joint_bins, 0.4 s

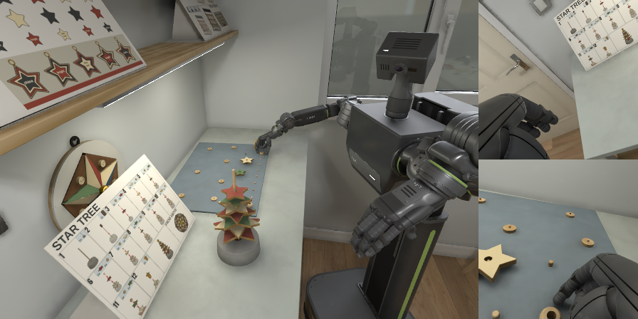R joints 112 122 -125 115 -107 34 -136, 363 -497 21, 29 41 -87, 81 -59 0, 20, tips 13 17 104, 13 62 105, 5 36 63, -8 34 56, -18 33 50. L joints 43 120 -16 112 115 -72 12, 362 437 346, 0 0 -100, -100 0 0, 81, tips 13 10 103, 18 -89 104, 3 -90 105, -11 -90 102, -24 -88 86. Torso joints 694. Base. Camera 635 746 704, -11 -86 -49, -99 15 -5

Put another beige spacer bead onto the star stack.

128 128 128 128 128 128 128 30 128 133 128 128 124 128 128 128 128 128 128 128 128 128 128 128 128 128 128 128 128 128 255 128 128 128 128 128 128 128 128 128 128 128 128 128 128 128 128 128 128 128
